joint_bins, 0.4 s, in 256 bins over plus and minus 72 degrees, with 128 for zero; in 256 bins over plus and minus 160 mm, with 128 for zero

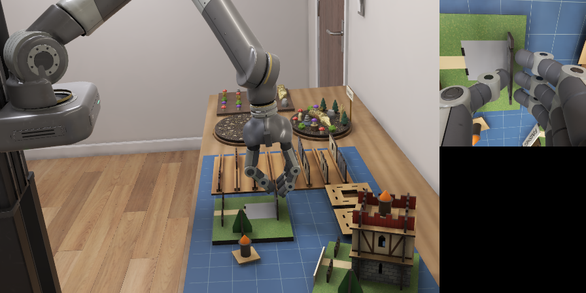R joints -27 55 -51 111 55 50 -67, 576 -122 91, 10 -3 -99, 98 -17 10, 5, tips 0 -16 176, 30 11 178, 0 12 178, -30 13 178. Torso joints 857. Base. Camera 357 -1173 624, 8 92 -37, 99 -12 -8

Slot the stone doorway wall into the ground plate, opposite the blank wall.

115 127 123 122 117 137 144 47 128 122 128 128 136 128 128 136 128 128 135 128 129 128 128 128
